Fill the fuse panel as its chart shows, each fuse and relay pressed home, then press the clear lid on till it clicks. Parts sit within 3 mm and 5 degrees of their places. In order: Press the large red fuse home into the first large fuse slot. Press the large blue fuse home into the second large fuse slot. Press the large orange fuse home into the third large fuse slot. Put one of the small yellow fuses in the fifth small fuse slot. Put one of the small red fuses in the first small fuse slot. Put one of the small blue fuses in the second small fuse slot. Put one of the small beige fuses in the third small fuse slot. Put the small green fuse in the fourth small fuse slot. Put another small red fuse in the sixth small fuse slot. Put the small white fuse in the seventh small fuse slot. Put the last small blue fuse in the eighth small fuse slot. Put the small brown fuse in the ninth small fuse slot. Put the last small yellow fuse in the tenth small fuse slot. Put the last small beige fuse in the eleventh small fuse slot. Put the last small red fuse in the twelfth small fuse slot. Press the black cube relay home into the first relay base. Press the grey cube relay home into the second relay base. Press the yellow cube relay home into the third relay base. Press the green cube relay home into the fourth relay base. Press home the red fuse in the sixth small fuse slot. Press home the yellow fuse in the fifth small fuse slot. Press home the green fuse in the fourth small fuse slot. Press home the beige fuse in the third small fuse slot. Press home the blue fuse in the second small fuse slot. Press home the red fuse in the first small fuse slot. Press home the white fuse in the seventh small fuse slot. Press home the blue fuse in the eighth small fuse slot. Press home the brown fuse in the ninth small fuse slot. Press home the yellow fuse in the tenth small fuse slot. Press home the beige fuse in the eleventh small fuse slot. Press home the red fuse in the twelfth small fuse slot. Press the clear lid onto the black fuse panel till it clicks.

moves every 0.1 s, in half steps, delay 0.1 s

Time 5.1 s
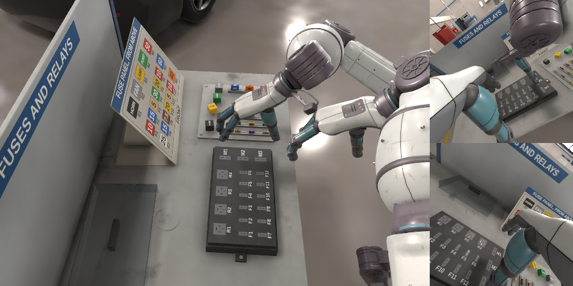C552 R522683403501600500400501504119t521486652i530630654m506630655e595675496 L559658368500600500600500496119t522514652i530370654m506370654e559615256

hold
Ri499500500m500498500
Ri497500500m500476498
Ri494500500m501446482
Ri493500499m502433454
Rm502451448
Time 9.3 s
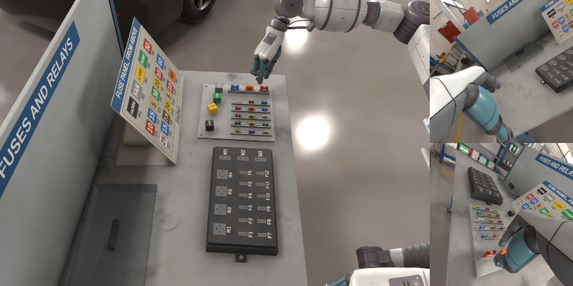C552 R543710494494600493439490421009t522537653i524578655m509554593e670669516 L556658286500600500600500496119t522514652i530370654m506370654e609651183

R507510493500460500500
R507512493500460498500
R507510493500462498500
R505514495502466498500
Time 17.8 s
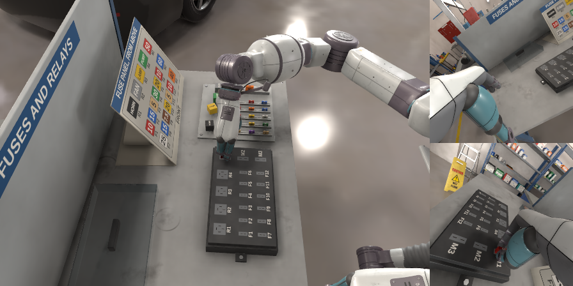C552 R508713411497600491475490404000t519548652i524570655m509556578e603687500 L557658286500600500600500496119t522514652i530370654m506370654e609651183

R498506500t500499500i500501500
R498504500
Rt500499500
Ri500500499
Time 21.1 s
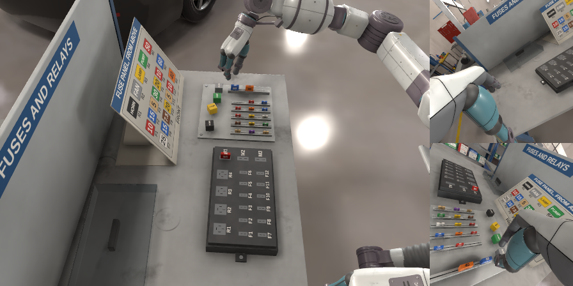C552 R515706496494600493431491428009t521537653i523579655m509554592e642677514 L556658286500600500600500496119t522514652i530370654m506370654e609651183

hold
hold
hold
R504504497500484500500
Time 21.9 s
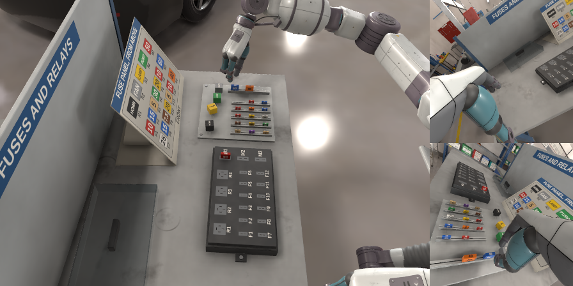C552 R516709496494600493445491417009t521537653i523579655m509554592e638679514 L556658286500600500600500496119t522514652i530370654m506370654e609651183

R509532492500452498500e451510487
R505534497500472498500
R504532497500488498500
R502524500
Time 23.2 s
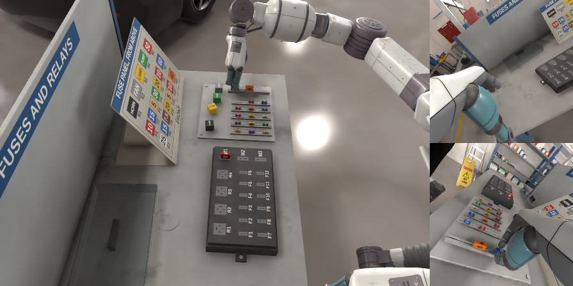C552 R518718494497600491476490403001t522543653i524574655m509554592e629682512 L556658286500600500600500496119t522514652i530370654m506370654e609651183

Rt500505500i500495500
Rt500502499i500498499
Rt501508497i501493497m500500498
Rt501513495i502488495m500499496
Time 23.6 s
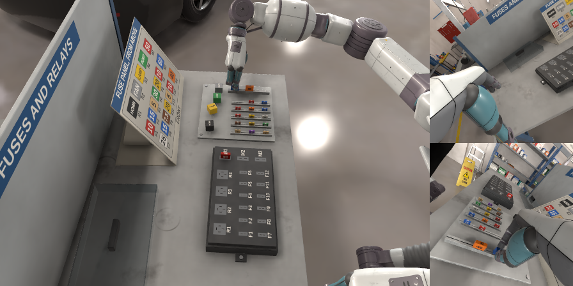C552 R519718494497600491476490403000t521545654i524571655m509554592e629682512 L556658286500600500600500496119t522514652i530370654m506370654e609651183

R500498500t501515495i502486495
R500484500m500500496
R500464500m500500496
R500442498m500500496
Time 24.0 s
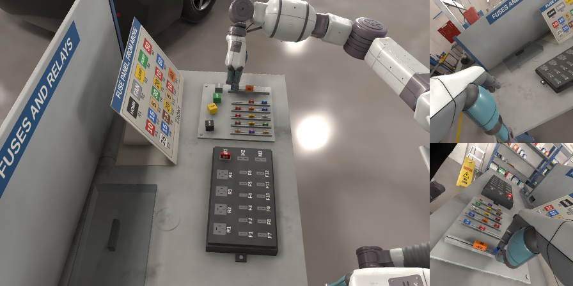C552 R519717494498600491476490403000t521546653i524570654m509553588e629682512 L556658286500600500600500496119t522514652i530370654m506370654e609651183

R500428492t502514495m500500496
R500426471
R502436447m500500496
R502462418e498488500
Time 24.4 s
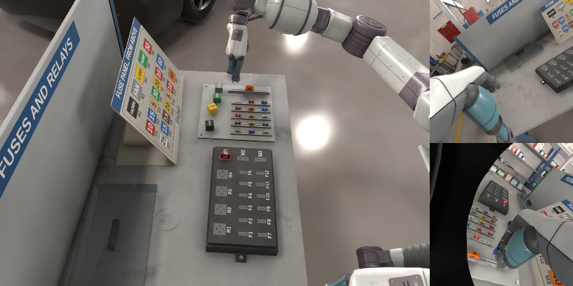C552 R519704492497600491476490403000t521547653i524570654m509554583e627680511 L556658286500600500600500496119t522514652i530370654m506370654e609651183

R502484398e502490502
R504498385m500501498
R505500383
R505500381
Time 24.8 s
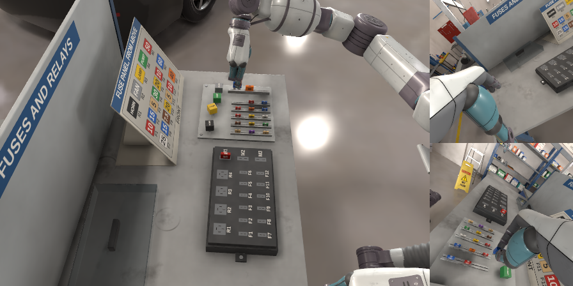C552 R519699473498600492476491403000t521547653i524570654m509554580e627678511 L556658286500600500600500496119t522514652i530370654m506370654e609651183

R505500381m500501499
R505500381e480500494
R505502381
R505500381
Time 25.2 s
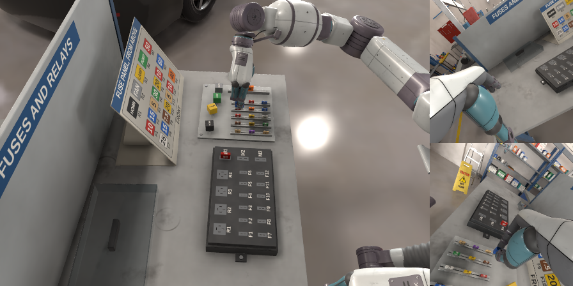C552 R520699449498600492476492403000t521547653i524570654m509555579e624679510 L556658286500600500600500496119t522514652i530370654m506370654e609651183

R505502383
R504500387
R504502397e460502483
R503504414e466502484
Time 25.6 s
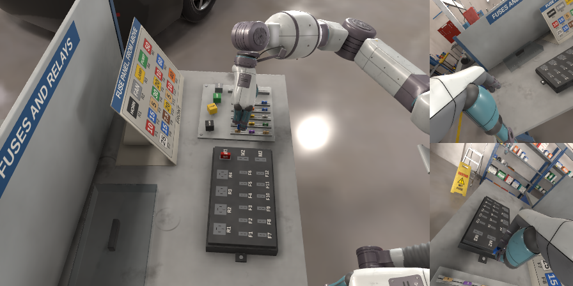C552 R520699423498600492476492403000t521547653i524570654m509555579e614681506 L556658286500600500600500496119t522514652i530370654m506370654e609651183

R501508433e475502489
R501522453
R502538469
R501538485
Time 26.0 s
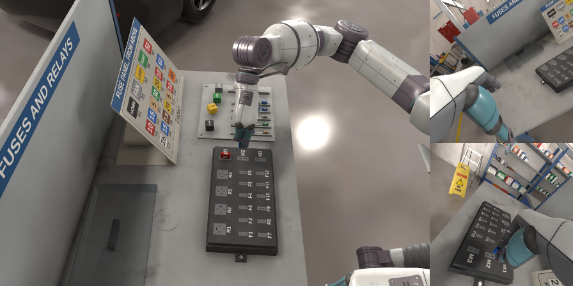C552 R521701411498600492476491403000t521547653i524570654m509555579e610681505 L556658286500600500600500496119t522514652i530370654m506370654e609651183

R501532496
hold
R500506500
hold
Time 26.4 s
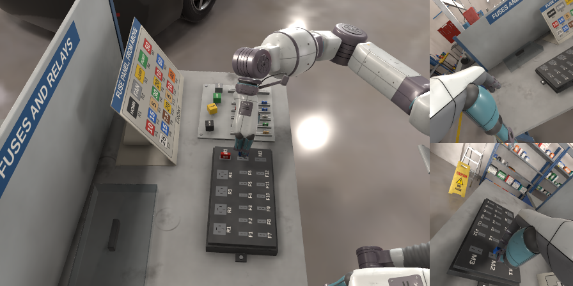C552 R521707410498600491476491403000t521547653i524570654m509555579e611683505 L556658286500600500600500496119t522514652i530370654m506370654e609651183

hold
hold
R502504500500504500500
R504508499500508500500
R502512502500508500500
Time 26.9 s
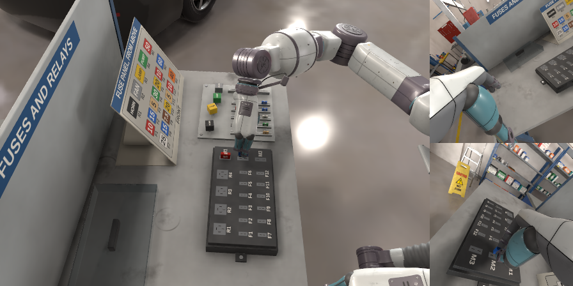C552 R521707409498600491475491404000t521547653i524570654m509555579e611683505 L556658286500600500600500496119t522514652i530370654m506370654e609651183

R502512502
R500512500
R500512500
R498514500
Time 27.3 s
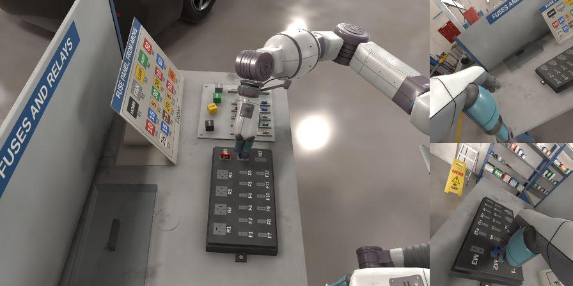C552 R521709409497600491472491405000t521547652i524570654m509555579e613684505 L556658286500600500600500496119t522514652i530370654m506370654e609651183

hold
hold
R498504502
R498498502
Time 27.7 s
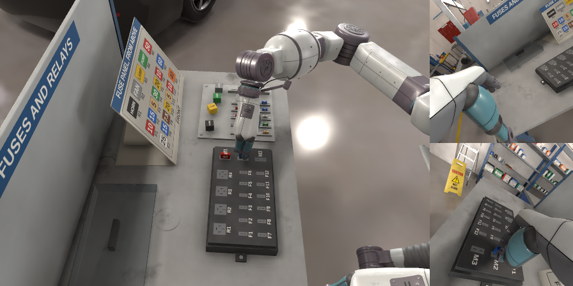C552 R521709409497600491472491405000t521547652i524570654m509555579e613684505 L556658286500600500600500496119t522514652i530370654m506370654e609651183

R498492500
R498488500
hold
hold
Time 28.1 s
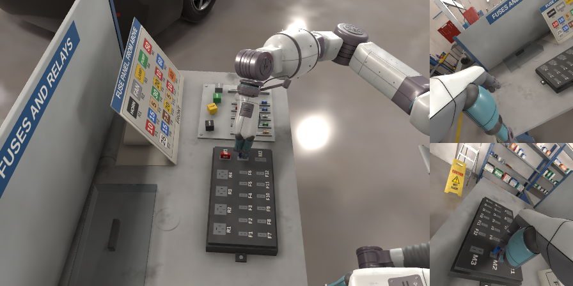C552 R521708410498600491472491405000t521547652i524571654m509555579e612683505 L556658286500600500600500496119t522514652i530370654m506370654e609651183

hold
hold
R500502500500496500500
R502504500500494500500
R502508500
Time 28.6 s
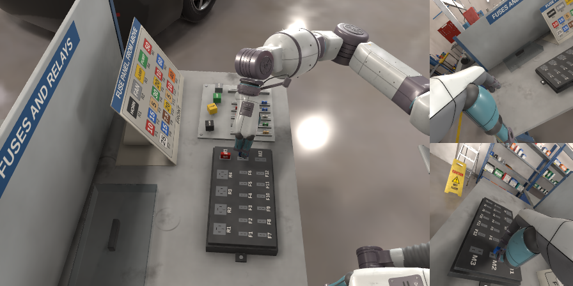C552 R521708410498600491472491404000t521547652i524571654m509555579e612684505 L556658286500600500600500496119t522514652i530370654m506370654e609651183

R500510500500498500500t502512496
R500512502
R500512500e502496502
R500512500
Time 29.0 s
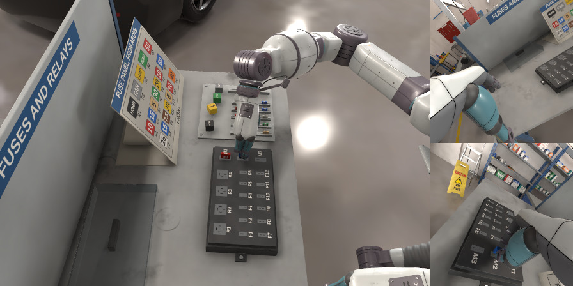C552 R521709410498600491475491404000t521547652i524570654m509555579e612684505 L556658286500600500600500496119t522514652i530370654m506370654e609651183

hold
hold
R500510502t503518493i503480492
R500518502t504520493i504479491
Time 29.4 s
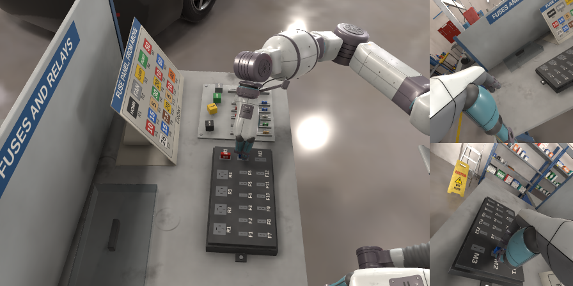C552 R521710409498600491475491404000t521547652i524570654m509555579e612684505 L556658286500600500600500496119t522514652i530370654m506370654e609651183

R500522502
R500524500
R500528500
R500532502
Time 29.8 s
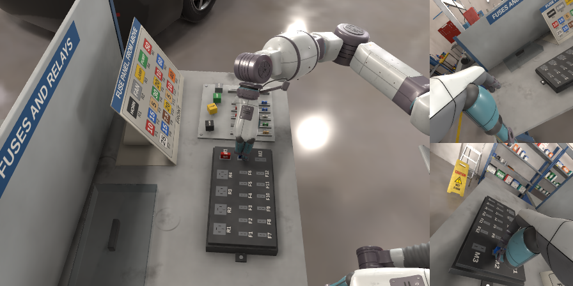C552 R521712409497600491474490404000t521547652i525570654m509555579e613684505 L556658286500600500600500496119t522514652i530370654m506370654e609651183

Rt503521492
hold
hold
hold
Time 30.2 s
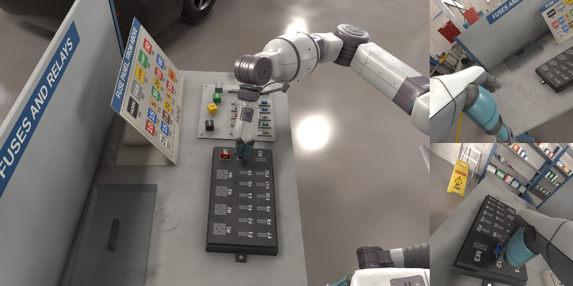C552 R521713410497600491474491404000t520548652i525570654m509555579e613685506 L556658286500600500600500496119t522514652i530370654m506370654e609651183

R498512500t502510497i501489497
R498506500t500499500i500499500
R498496500i500501500
R498488500
R498476500t500500499
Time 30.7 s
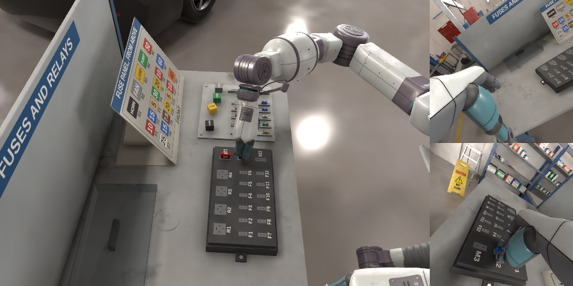C552 R521713410498600491474491404000t520545652i525572655m509555579e613685505 L556658286500600500600500496119t522514652i530370654m506370654e609651183

R500468500t500499500i500500499
R502466500t500498500i500502500
R500472500t501497500m500500502
R500484500t501496501i499503501m500499507
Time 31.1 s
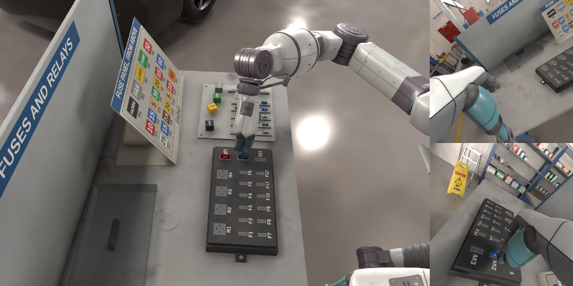C552 R521707410498600491474491404000t520544652i525573654m509555579e612683505 L556658286500600500600500496119t522514652i530370654m506370654e609651183

R500494500t501496501i499503501m500498509
Rt501497501m500499509
Rm500498505
Rm500500503
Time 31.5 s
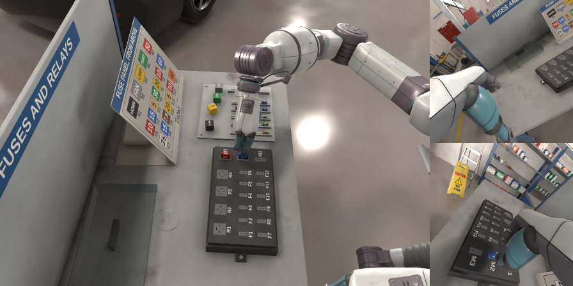C552 R521705410498600491474491404004t521540653i524576655m509553589e611683505 L556658286500600500600500496119t522514652i530370654m506370654e609651183

Rt500504500i500496500m500501504
Rt500505500i500494500
Ri500494500
Rt500504500i500494500
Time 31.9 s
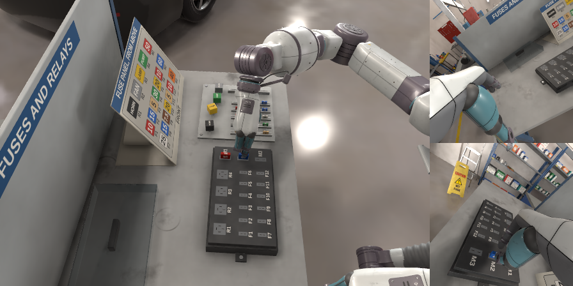C552 R521705410498600491475491404000t521544653i524572655m509554593e611683505 L556658286500600500600500496119t522514652i530370654m506370654e609651183

Rt500504500i501494500
Rt500504500
R500506500t500504500
R500514500i500498499
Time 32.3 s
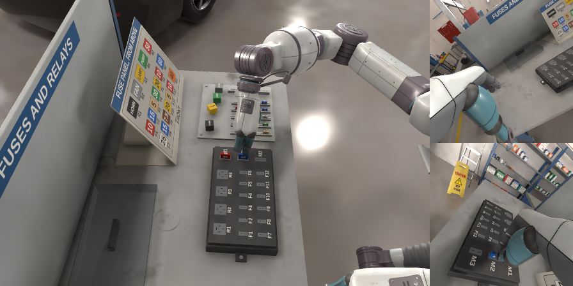C552 R521705410498600491475491404000t521548653i525566656m509554593e611683505 L556658286500600500600500496119t522514652i530370654m506370654e609651183

R500522500t501509497i502489496m500500498e507502503
R500524500t501513496i502485495m500499496e507502503
R500524500t501505498i501493498e507504503
R500528500t502516494i503482493m500500496e502504502
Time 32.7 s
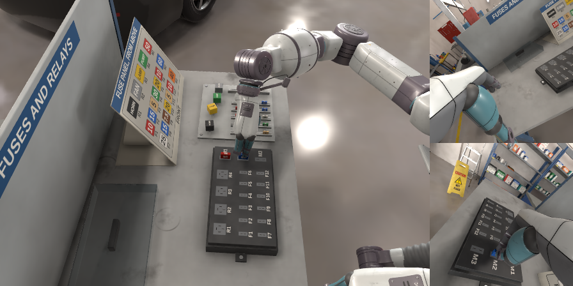C552 R521708410498600491475491404000t521550653i525564655m509554590e612683505 L556658286500600500600500496119t522514652i530370654m506370654e609651183

R498532502i503481493m500500496
Rt502515495i502486495m500500496
Rt501511497i501492497m500501497
Rt501508498i501494498m500501500
